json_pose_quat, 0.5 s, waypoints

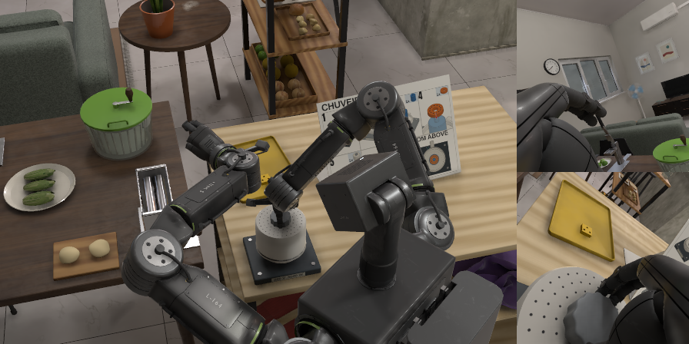R 468 -222 158, 1 1 -100, 58 -81 0, 43, tips 12 11 104, 20 67 105, 5 67 105, -9 36 47, -18 35 43. L 574 -81 441, 65 -37 -67, -75 -15 -64, 76, tips 13 5 104, 20 -84 105, 5 -83 105, -8 -33 56, -18 -33 50. Base. Camera -342 722 1412, 51 -55 -66, -75 -66 -3
{"right": {"position": [0.468, -0.222, 0.158], "rotation": [0.004, -0.952, -0.307, -0.007], "gripper": 0.043, "thumb": [0.012, 0.011, 0.104], "index": [0.020, 0.067, 0.105], "middle": [0.005, 0.067, 0.105], "ring": [-0.009, 0.036, 0.047], "little": [-0.018, 0.035, 0.043]}, "left": {"position": [0.574, -0.081, 0.441], "rotation": [0.105, -0.647, 0.644, -0.395], "gripper": 0.076, "thumb": [0.013, 0.005, 0.104], "index": [0.020, -0.084, 0.105], "middle": [0.005, -0.083, 0.105], "ring": [-0.008, -0.033, 0.056], "little": [-0.018, -0.033, 0.050]}, "base": [0.000, 0.000, 0.000]}

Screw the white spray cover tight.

{"right": {"position": [0.469, -0.221, 0.158], "rotation": [-0.002, -0.911, -0.412, 0.001], "gripper": 0.051, "thumb": [0.012, 0.007, 0.105], "index": [0.020, 0.071, 0.105], "middle": [0.004, 0.070, 0.106], "ring": [-0.009, 0.036, 0.046], "little": [-0.018, 0.034, 0.043]}, "left": {"position": [0.575, -0.080, 0.441], "index": [0.020, -0.085, 0.105], "little": [-0.018, -0.033, 0.049]}}
